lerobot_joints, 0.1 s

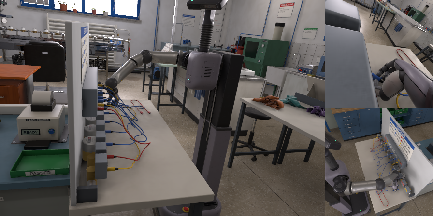R joints 93 17 46 61 96 84 5, 558 -206 853, 31 -15 -94, -71 -70 -12, 4, tips 14 26 91, 16 48 92, 6 36 62, -9 34 55. Torso joints 818. Base. Camera 646 1234 1352, -28 -90 -32, -96 26 10
{"j1.pos": 92.6, "j2.pos": 17.0, "j3.pos": 46.4, "j4.pos": 60.9, "j5.pos": 96.4, "j6.pos": 84.1, "j7.pos": 4.8, "grip.pos": 5, "thumb_x.pos": 14.3, "thumb_y.pos": 26.1, "thumb_z.pos": 91.0, "index_x.pos": 15.5, "index_y.pos": 48.5, "index_z.pos": 92.3, "middle_x.pos": 5.7, "middle_y.pos": 36.3, "middle_z.pos": 62.4, "ring_x.pos": -8.5, "ring_y.pos": 33.9, "ring_z.pos": 55.1, "t1.pos": 818.1, "forward.pos": 0.0, "left.pos": 0.0, "turn_left.pos": 0.0}

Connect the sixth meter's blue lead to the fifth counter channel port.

{"j1.pos": 92.8, "j2.pos": 17.1, "j3.pos": 46.3, "j4.pos": 61.1, "j5.pos": 96.4, "j6.pos": 84.2, "j7.pos": 4.8, "grip.pos": 0, "thumb_x.pos": 16.4, "thumb_y.pos": 39.9, "thumb_z.pos": 83.4, "index_x.pos": 18.1, "index_y.pos": 35.7, "index_z.pos": 83.6, "middle_x.pos": 5.7, "middle_y.pos": 36.3, "middle_z.pos": 59.5, "ring_x.pos": -8.5, "ring_y.pos": 33.9, "ring_z.pos": 52.1, "t1.pos": 818.1, "forward.pos": 0.0, "left.pos": 0.0, "turn_left.pos": 0.0}
